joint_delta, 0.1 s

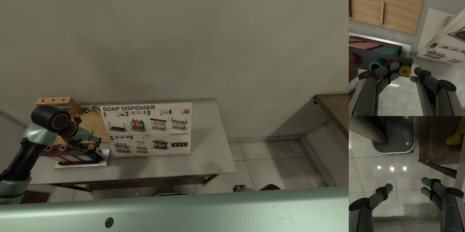R joints -58 31 134 17 -72 22, 129 -303 818, 0 0 -100, 100 0 0, 59, tips 0 -39 145, 12 38 146, -12 38 146. L joints -5 46 124 49 -108 124, 368 359 965, 0 0 -100, 16 -99 0, 30, tips 0 24 146, 12 -23 146, -12 -23 147. Torso joints 796. Base. Camera 122 -3 1545, 56 -3 -83, -5 -100 0

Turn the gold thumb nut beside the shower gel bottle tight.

R500500500500500500501t500500500i500501500m500501500 L507496494500493772499t500501499i500500500m500500500 B500500500
